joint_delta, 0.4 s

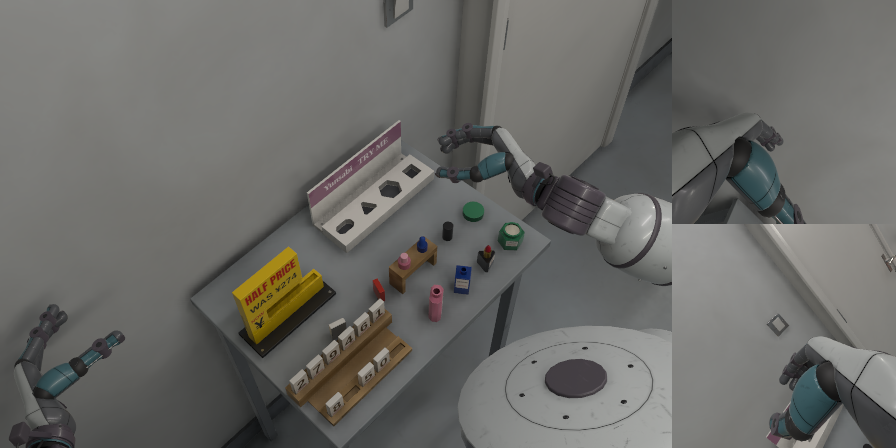R joints 27 59 9 140 27 -55 121, 650 -312 320, 71 66 -26, 69 -73 3, 49, tips 21 23 153, 30 92 155, 6 92 155. L joints 54 23 29 115 66 -80 75, 720 392 373, 44 -90 0, -88 -43 22, 119, tips 21 13 152, 30 -130 154, 6 -130 154. Torso joints 445. Camera 3 323 1346, 51 -30 -80, -59 -80 -8

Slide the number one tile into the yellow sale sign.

R473582456475597627405480t500508500i500490500m500490500 L501501500500500500501500
